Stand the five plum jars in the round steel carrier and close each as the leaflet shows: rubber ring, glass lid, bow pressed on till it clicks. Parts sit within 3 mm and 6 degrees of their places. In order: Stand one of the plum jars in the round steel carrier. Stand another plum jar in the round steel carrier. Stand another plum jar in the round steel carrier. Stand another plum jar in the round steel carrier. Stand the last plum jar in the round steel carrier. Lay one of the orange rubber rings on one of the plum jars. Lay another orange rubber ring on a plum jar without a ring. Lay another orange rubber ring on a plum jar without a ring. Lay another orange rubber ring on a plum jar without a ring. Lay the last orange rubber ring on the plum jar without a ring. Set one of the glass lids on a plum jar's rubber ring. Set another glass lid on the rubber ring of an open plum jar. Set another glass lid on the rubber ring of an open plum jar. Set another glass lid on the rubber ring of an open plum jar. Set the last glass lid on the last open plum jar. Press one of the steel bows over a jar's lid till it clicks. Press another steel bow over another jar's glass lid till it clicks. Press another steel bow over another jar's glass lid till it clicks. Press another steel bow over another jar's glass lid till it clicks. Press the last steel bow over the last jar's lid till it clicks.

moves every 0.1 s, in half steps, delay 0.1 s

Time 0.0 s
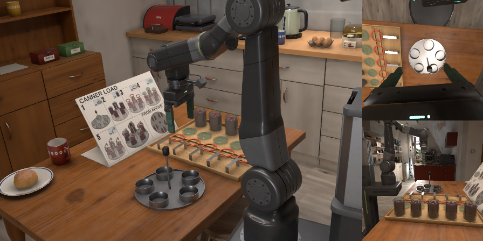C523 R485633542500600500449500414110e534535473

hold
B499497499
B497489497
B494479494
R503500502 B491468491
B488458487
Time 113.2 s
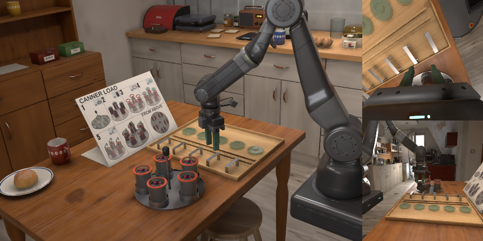C523 R513670571500600499535499406044e566544535

R580512552501568498500
R582512551500566500500
R583512554500566500500
R591512557501566498500
R593516561501564498500
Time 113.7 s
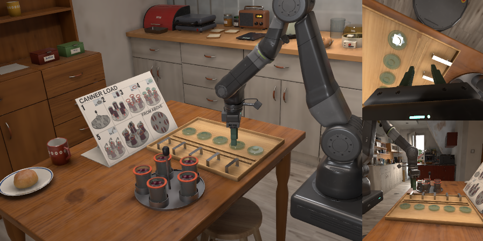C523 R535674585499600499473499404044e573543542

R588522558501554498500
R577528549501540498500
R548534530501520498500
R520534513
R505522502
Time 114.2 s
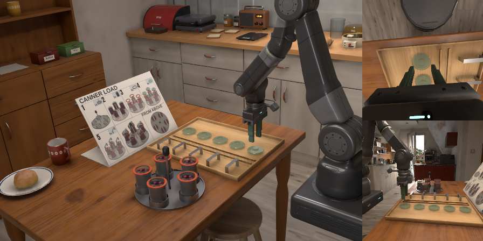C523 R555680599500600499436499423044e577544553

R503508499502500501500
R501500498
hold
hold
hold
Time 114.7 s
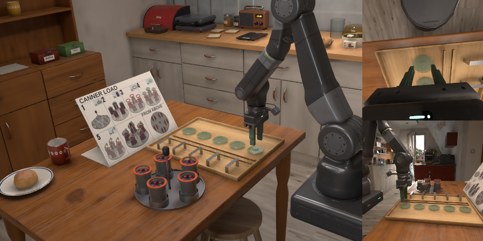C523 R556683599500600500436500424044e576546555

hold
R499500497
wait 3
R498518499
R496536498
R498536499
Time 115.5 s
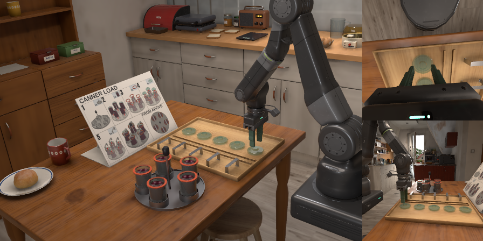C523 R555686599500600500436500424044e574546556

R500524500500500500460
R501512498500500500460
R501506498500500500460
hold
R500500500500500500464
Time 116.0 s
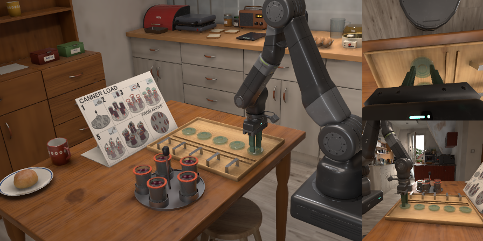C523 R555691599500600500436500424026e570550560

hold
hold
R501498498
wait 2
R497472492
R487448481
R462446453
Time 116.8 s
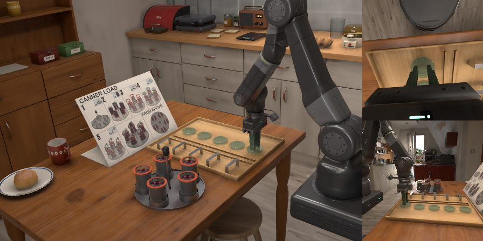C523 R554687598500600500436500424023e571549558

R435458424
R420464404
R414468397
R414470397
R412470396
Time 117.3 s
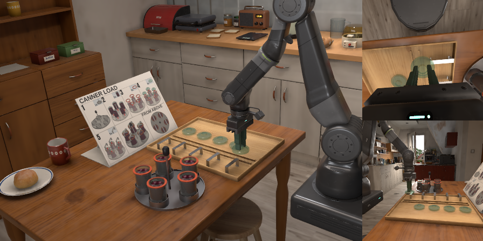C523 R535677576501600501436501424023e573543540

R412470396
R412470396
R412470396
R410470397
R402470405
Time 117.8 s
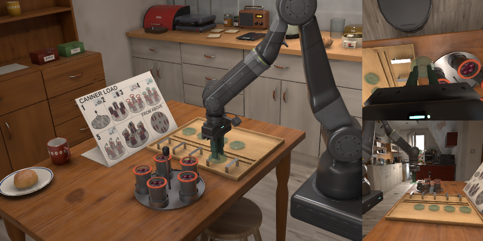C523 R512669549500600501436501424023e570542526

R395470415
R387470429
R380472441
R376474450
R378478460
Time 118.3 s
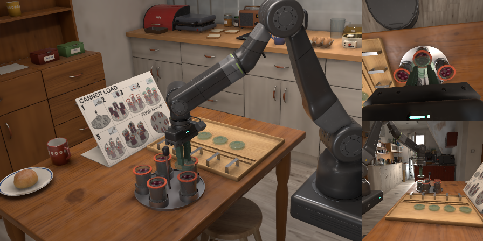C523 R482661529501600500436500424023e558547517

R400502469
R428530479
R461544489
R488540497
R500522500
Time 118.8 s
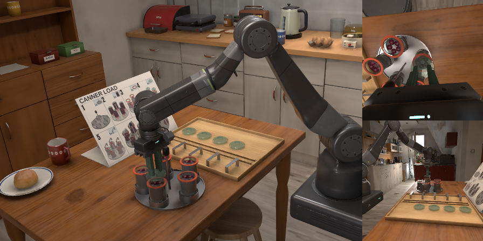C523 R462666523501600500436500424023e541559514

hold
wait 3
R504498500
R505498502
hold
R504496502
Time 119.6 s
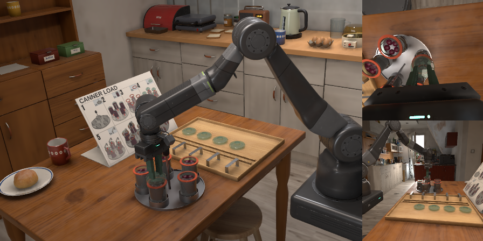C523 R462668523500600500436500424023e540560513

hold
hold
R503506499
R503512499
R503516499
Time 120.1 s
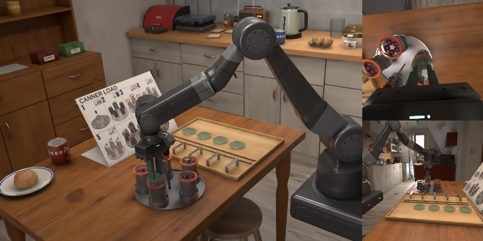C523 R462669523500600500436500424023e540560513

R504514502
hold
hold
hold
R502500501500500500521
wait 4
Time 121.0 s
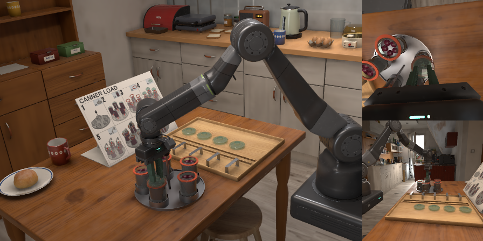C523 R462671523500600500436500424023e538561513

R503500499
hold
hold
R509478504
R520460513
R547466536
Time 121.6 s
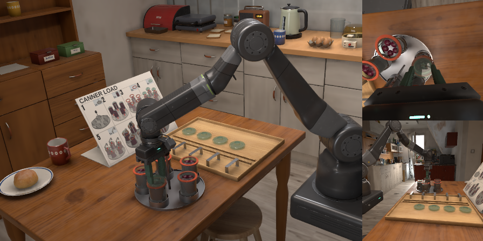C523 R463670523500600500436500424044e539560514

R575486557
R594498574
R602502582
R601504588
R597504593
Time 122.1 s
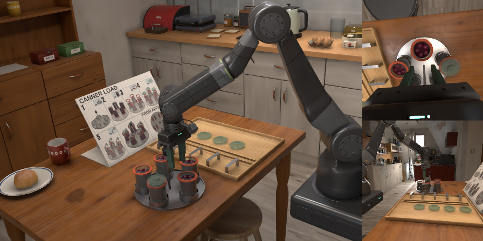C523 R482666539500600499436500423044e552550521

R590504598
R586504603
R580504607
R579504609
R579504609
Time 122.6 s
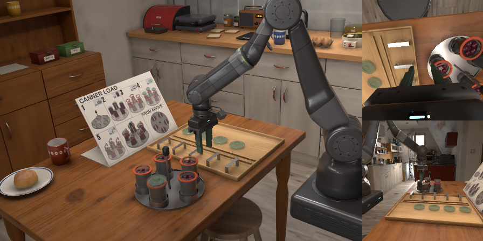C523 R505668565500600499436499423044e563545532

R577504608
R576506610
R578506611
R577508608
R573514602
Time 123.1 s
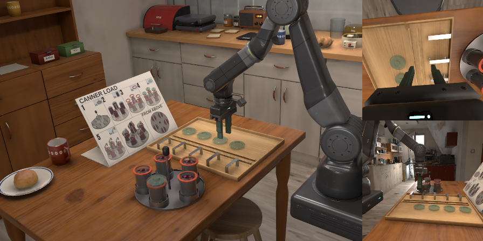C523 R526670594500600499436499424044e569545546

R558536582
R540558559
R519558530
R509544510
R503522499
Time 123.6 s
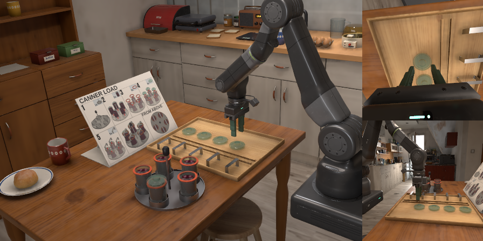C523 R539680613500600499436499424044e568551561

R501506498
hold
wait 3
R499500497
hold
hold
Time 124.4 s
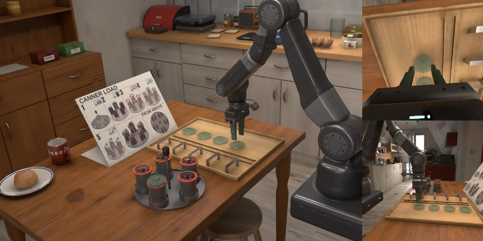C523 R539683613500600500436500424044e567552562

hold
R498518499
R496536498
R498536499
R501524498502500501460
R501512498502500501460
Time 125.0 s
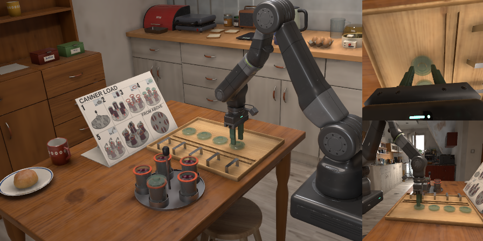C523 R538689613500600500436500423044e563555565

R500504500500500500460
hold
R501500498500500500472
hold
hold
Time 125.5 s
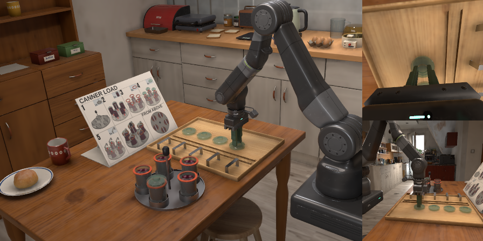C523 R538691613500600500436500423023e562556566

hold
hold
R501472498
R495442496
R474414484
R450406469
